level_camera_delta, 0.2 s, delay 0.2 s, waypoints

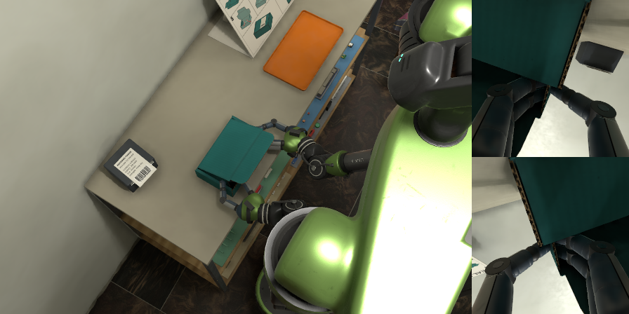R 2 1442 641, -95 7 30, -30 -17 -94, 0, tips 0 -7 141, 12 7 143, -12 9 145. L -101 1441 475, -68 7 73, -71 17 -68, 0, tips 0 7 141, 12 -6 143, -12 -9 144. Base. Camera 2325, -4 93 36, 100 5 0

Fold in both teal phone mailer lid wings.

R499502500500500499507t500495500i500504500m500504500 L500501502500500499508t500505500i500495500m500495500 B500501500
